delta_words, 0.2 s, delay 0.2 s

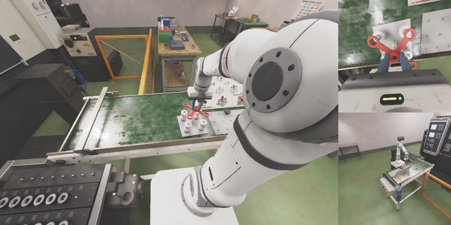R 146 434 426, 0 100 -1, 100 0 6, 27. Base. Head -6 48. Camera 597, 0 74 67, 100 0 0

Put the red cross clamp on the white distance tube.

R left 1 down 5 tipaway 0 close 27 B500500500
